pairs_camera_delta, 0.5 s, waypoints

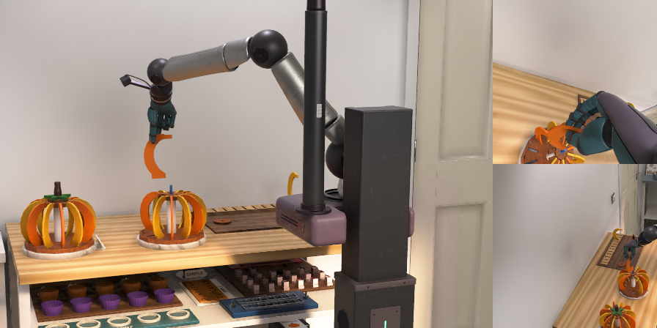R -274 -76 2396, -12 98 17, 4 -17 98, 3, tips 15 37 124, 24 56 125, 7 56 126, -10 40 62, -22 39 56. Base. Camera 637, 0 -99 -17

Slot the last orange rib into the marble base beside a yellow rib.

position x=-38 y=+78 z=-48 rotation rx=+0.3 ry=-27.3 rz=-6.4 grip=-3 thumb thumb_x=+0 thumb_y=+3 thumb_z=-1 index index_x=+0 index_y=-2 index_z=-1 middle middle_x=+0 middle_y=-2 middle_z=-1 ring ring_x=+0 ring_y=+0 ring_z=+0 little little_x=+0 little_y=+0 little_z=+0 | base forward=-1 left=+0 turn_left=+0.0
